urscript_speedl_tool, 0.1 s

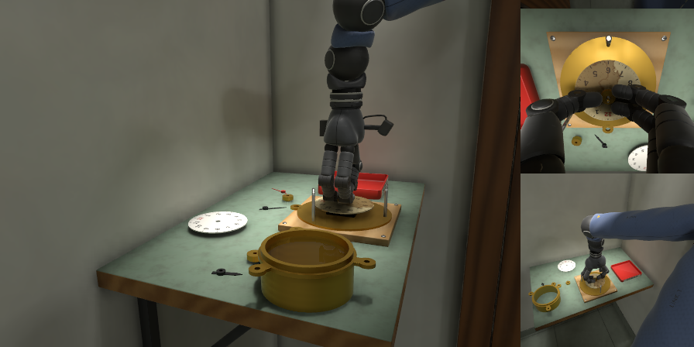R 159 233 736, 0 100 1, -48 0 -88, 13, tips 0 -19 158, 15 16 160, -15 17 161. Base. Camera 279, -1 23 97, 100 3 0

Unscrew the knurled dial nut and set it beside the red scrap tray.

speedl(in_tool([-0.006, -0.008, -0.002, 0.04, -0.01, -1.85]), a=5)
rq_move(255)
set_thumb([0.000, 0.000, 0.000])
set_index([0.000, 0.000, 0.000])
set_middle([0.000, 0.000, 0.000])
set_base([0.000, 0.000, 0.00])
